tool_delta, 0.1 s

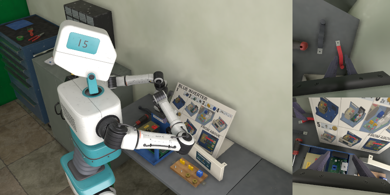R 107 1148 1346, 26 93 25, 72 -2 -69, 94. L 70 1222 1667, 11 95 29, 36 -31 88, 29. Base. Camera 1285, -2 58 82, 100 4 0

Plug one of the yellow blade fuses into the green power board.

R496519490500501481460 L500500500 B500500500
